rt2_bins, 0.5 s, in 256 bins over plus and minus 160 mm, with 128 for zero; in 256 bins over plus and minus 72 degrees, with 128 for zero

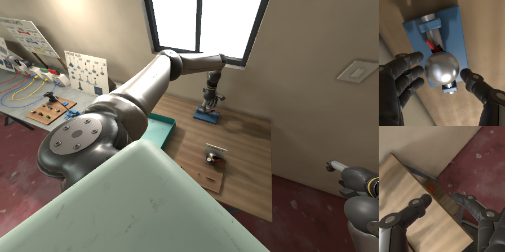R 537 -234 254, 57 0 -82, -33 -91 -23, 30, tips 0 -25 145, 23 103 129, 0 23 147, -23 98 133. L 655 378 94, -1 1 -100, -100 -1 1, 56, tips 0 38 145, 23 -36 146, 0 -36 147, -23 -35 147. Base. Head 42 52. Camera 111 51 696, 45 41 -79, 67 -74 0

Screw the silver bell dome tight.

0 128 128 128 128 128 128 194 128 128 128 128 128 128 128 128 128 128 128 128 128 128 128 128 127 173 164 128 124 128 128 135 127 128 131 128 128 135 128 128 128 128 128 128
